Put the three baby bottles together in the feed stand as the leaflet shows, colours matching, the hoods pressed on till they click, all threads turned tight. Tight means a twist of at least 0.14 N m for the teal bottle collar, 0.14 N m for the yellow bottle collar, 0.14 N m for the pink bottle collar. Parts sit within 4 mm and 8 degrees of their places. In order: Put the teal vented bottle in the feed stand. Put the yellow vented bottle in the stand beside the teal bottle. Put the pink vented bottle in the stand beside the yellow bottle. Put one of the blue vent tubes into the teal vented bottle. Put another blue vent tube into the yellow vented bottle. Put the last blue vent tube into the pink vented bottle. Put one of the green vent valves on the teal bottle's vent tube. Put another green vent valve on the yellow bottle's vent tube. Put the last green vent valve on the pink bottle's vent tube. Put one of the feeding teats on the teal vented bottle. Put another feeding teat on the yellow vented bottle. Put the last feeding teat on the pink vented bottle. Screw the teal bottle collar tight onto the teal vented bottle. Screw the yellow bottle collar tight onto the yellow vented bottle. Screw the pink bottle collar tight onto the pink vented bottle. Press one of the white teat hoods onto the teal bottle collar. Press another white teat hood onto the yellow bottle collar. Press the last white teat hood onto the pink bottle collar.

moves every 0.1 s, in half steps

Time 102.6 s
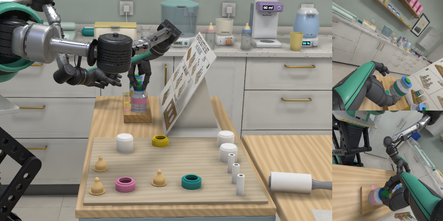C519 R483637701500600500417500555015t514532624i523563625m506562625r490543556l478542550e469590616 L461644742593536508509501400066t515494624i524413626m506413625r490460566l478461560e389570760

hold
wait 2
R500502500t501507498i500496499m500497499
R500504500t500502500i500499500m500499500
Rt500499500i500501500m500501500
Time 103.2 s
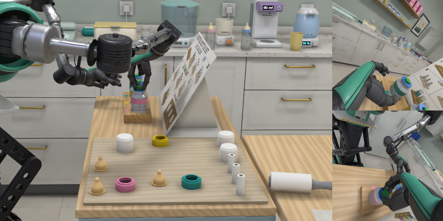C519 R483638701500600500417500555016t514531624i524562625m506562625r490543556l478542550e469590616 L460644742593536508509501400066t515494624i524413626m506413625r490460566l478461560e389570760

Rt500499500i500502500
Rt500499500i500503500m500503500
Rt500498499i500504500m500503500
R498498499t500498500
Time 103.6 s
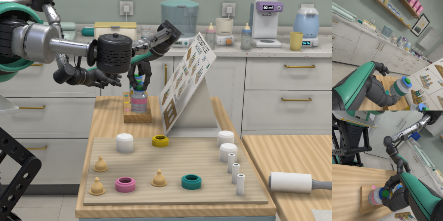C519 R483638701500600500417500555019t514529624i524564624m506564624r490543556l478542550e469590616 L460644742593536508509501400066t515494624i524413626m506413625r490460566l478461560e389570760

R498480496t501492500i500511501m500509501r500499502l500499501
R496460485t501487500i500517501m500516500r500498506l501498505
R491456453t501483500i500518501m500517500r500499504l500498504e491478456
R484468417t500486500m500513500r500497504l501498504
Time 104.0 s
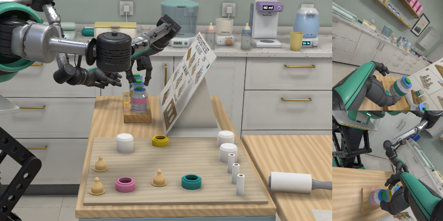C519 R482632697500600500417500555048t515517624i524581625m506579625r490541560l479540554e468588612 L461645742593536508509500400066t515494624i524413626m506413625r490460566l478461560e389570760

R480484394i500505500r500498504l500499504
R477500388i500501500
R479510389l500500503
R479514389r500500502
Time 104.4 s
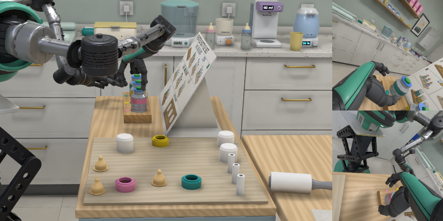C519 R478630674501600501417500556062t515508624i524586626m506585625r490539564l478539558e460586591 L461644742593536508509501400066t515494624i524413626m506413625r490460566l478461560e389570760

R479516389
R477516388r500501501
R477516388r500501501
R477516388
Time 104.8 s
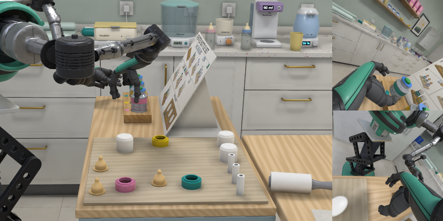C519 R473634651501600501417500556062t515508624i524586626m506585625r490540566l478539559e446584574 L461644742593536508509501400066t515494624i524413626m506413625r490460566l478461560e389570760

R479518389
R479518389e425488450
R479516389
R479516389
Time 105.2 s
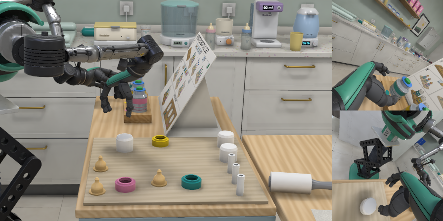C519 R469637628501600501417500556062t515508624i524586626m506585625r490540566l478539559e430580563 L461645742593536508509501400066t515494624i524413626m506413625r490460566l478461560e389570760

R479518389
R480518390497500501500
R480520390
R480524394
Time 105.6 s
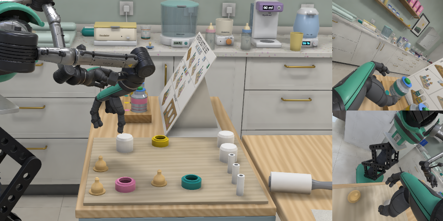C519 R464641605501600501417500556062t515508624i524586626m506585625r490540566l478539559e415577558 L461644742593536508509501400066t515494624i524413626m506413625r490460566l478461560e389570760

R481528407
R486528428
R493526457
R496524481
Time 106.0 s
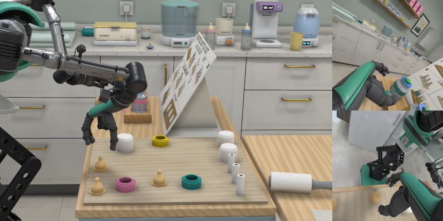C519 R461647590500600501417500556062t515508624i524586626m506585625r490540566l478539559e409575557 L460644742593536508509501400066t515494624i524413626m506413625r490460566l478461560e389570760

R499516494e503508499
R500510500
hold
R499502502
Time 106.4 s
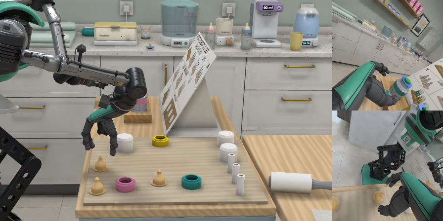C519 R461650589500600500417500556062t515508624i524586626m506585625r490540566l478539559e409576556 L461644742593536508509501400066t515494624i524413626m506413625r490460566l478461560e389570760

hold
hold
R500500500
hold
R500502500t500503500i500498500m500497500
